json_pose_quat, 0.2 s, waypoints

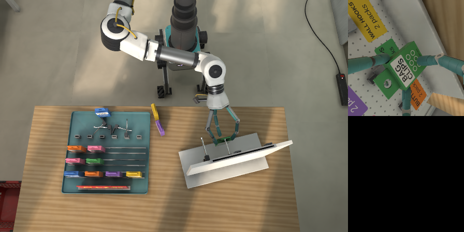R 790 52 115, 71 12 -69, -48 81 -35, 54, tips 0 -36 199, 23 13 198, -32 19 200. Base. Camera 997 -165 1139, -30 3 -95, 10 99 0
{"arm": {"position": [0.790, 0.052, 0.115], "rotation": [0.389, -0.304, 0.867, -0.067], "gripper": 0.054, "thumb": [0.000, -0.036, 0.199], "index": [0.023, 0.013, 0.198], "middle": [-0.032, 0.019, 0.200]}, "base": [0.000, 0.000, 0.000]}

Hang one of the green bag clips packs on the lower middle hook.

{"arm": {"position": [0.813, 0.055, 0.111], "rotation": [0.391, -0.304, 0.866, -0.067], "gripper": 0.039, "thumb": [0.000, -0.030, 0.198], "index": [0.024, 0.013, 0.198], "middle": [-0.025, 0.010, 0.198]}}
